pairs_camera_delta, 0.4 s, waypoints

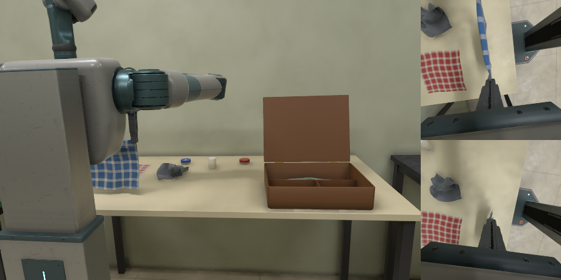R -316 -1 1334, 2 97 23, -13 23 -96, 2. L -553 2 1366, 6 97 23, -13 24 -96, 2. Base. Camera 535, -4 -97 -23

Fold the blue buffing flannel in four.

R: position x=+6 y=+9 z=+28 grip=+1 | L: position x=+6 y=+10 z=+23 grip=+1 | base forward=+0 left=+0 turn_left=+0.0
